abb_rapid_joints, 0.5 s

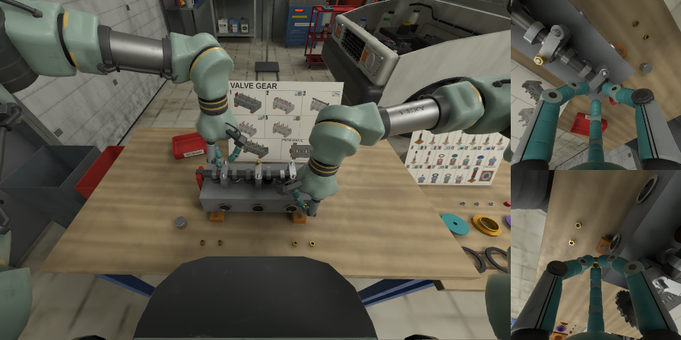R joints 106 36 -108 129 -111 88 -109, 374 -135 977, -1 3 -100, 99 -10 -1, 8, tips 0 -12 147, 10 6 146, -11 6 146. L joints 117 23 -114 101 -94 88 -155, 479 87 1049, 0 1 -100, -94 33 1, 23, tips 0 20 147, 17 -10 147, -17 -10 147. Torso joints 384. Base. Head 0 48. Camera 106 -1 1417, 67 0 -75, 0 -100 0
T_ROB_R: MoveAbsJ [105.8,36.4,-108.4,129.3,-111.1,87.7,-109.4], vmax, fine, tool0;
T_ROB_R: g_MoveTo 7.8;
T_ROB_R: Set_thumb [0.0,-11.6,146.9];
T_ROB_R: Set_index [10.3,5.9,146.4];
T_ROB_R: Set_middle [-10.6,6.1,146.4];
T_ROB_L: MoveAbsJ [116.5,22.6,-113.5,101.1,-93.8,88.4,-154.9], vmax, fine, tool0;
T_ROB_L: g_MoveTo 23.5;
T_ROB_L: Set_thumb [0.0,19.7,146.7];
T_ROB_L: Set_index [17.3,-9.6,147.0];
T_ROB_L: Set_middle [-17.0,-10.0,146.7];
Set_torso [384.2];
Set_base [0.0,0.0,0.0];
Set_head [-0.1,47.9];

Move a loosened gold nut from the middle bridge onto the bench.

T_ROB_R: MoveAbsJ [94.8,51.1,-118.3,138.6,-129.2,82.3,-99.1], vmax, fine, tool0;
T_ROB_R: g_MoveTo 0.0;
T_ROB_R: Set_thumb [0.0,-1.6,141.9];
T_ROB_R: Set_index [-1.5,-1.4,139.4];
T_ROB_R: Set_middle [0.7,-1.6,140.0];
T_ROB_L: MoveAbsJ [111.6,7.9,-111.5,85.9,-92.8,88.0,-165.6], vmax, fine, tool0;
T_ROB_L: g_MoveTo 23.7;
T_ROB_L: Set_thumb [0.0,20.2,146.8];
T_ROB_L: Set_index [17.6,-9.7,147.1];
T_ROB_L: Set_middle [-17.1,-10.1,146.7];
Set_base [0.1,0.0,0.0];
Set_head [-0.2,47.8];
